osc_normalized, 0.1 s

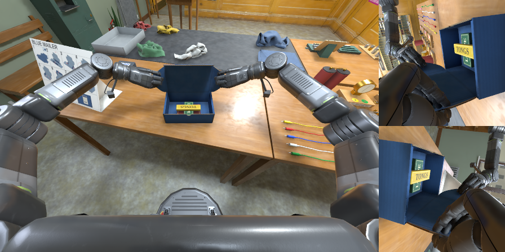R 615 -152 160, 69 43 -58, -53 85 -1, 2, tips 15 36 123, 20 50 124, 5 56 123, -13 63 121, -27 57 109. L 613 159 159, 70 -41 -59, 51 86 0, 2, tips 14 -36 123, 18 -49 125, 4 -55 123, -12 -64 121, -28 -59 109. Base. Head 0 53. Camera 90 0 547, 57 0 -82, 0 -100 0

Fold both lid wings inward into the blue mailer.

[-0.030, 0.031, 0.000, -0.002, 0.000, -0.112, 1.00, 0.000, 0.000, 0.000, 0.000, 0.000, 0.000, 0.000, 0.000, 0.000, 0.000, 0.000, 0.000, 0.000, 0.000, 0.000, -0.034, -0.033, -0.002, 0.002, -0.011, 0.114, 1.00, 0.000, 0.000, 0.000, 0.000, 0.000, 0.000, 0.000, 0.000, 0.000, 0.000, 0.000, 0.000, 0.000, 0.000, 0.000, 0.000, 0.000, 0.000, 0.000, 0.000]
